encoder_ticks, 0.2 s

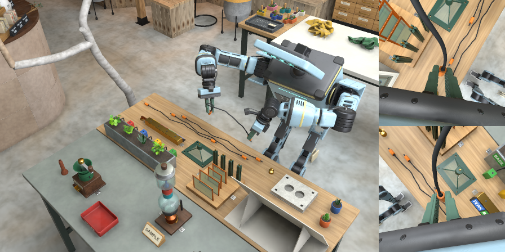R joints 146 63 -94 107 -75 79 -15, 530 -283 222, 30 29 -91, 85 -51 12, 14. L joints 143 19 -95 86 -71 70 -9, 559 -12 212, 16 -36 -92, -97 -25 -7, 14. Torso joints 331. Base. Camera 1714 655 1445, -55 -51 -66, -65 76 -5
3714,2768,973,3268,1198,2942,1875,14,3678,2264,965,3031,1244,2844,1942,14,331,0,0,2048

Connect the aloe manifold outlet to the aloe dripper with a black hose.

3714,2768,973,3268,1198,2942,1874,0,3678,2263,965,3031,1244,2845,1942,0,331,2,-21,2049
